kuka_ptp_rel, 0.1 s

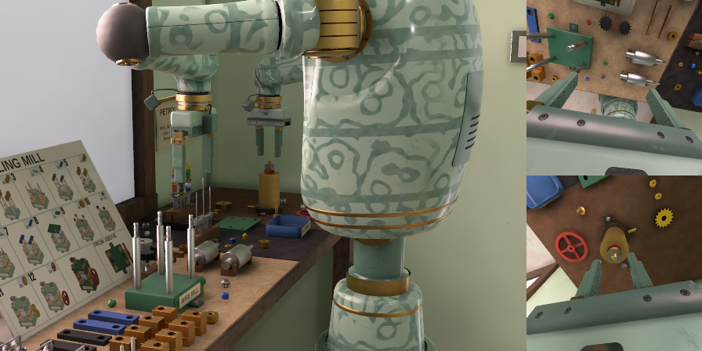R joints 48 72 -55 91 106 -98 142, 420 -477 167, -1 0 -100, 99 -10 -1, 42. L joints 91 35 -102 124 109 -96 120, 346 118 220, 1 1 -100, 2 -100 -1, 110. Torso joints 412. Base. Camera -320 1424 491, 36 -91 -19, -93 -37 1

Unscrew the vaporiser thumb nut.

R: PTP_REL {A1 -0.46, A2 -0.19, A3 -0.06, A4 -0.30, A5 -0.53, A6 0.71, A7 -0.41}
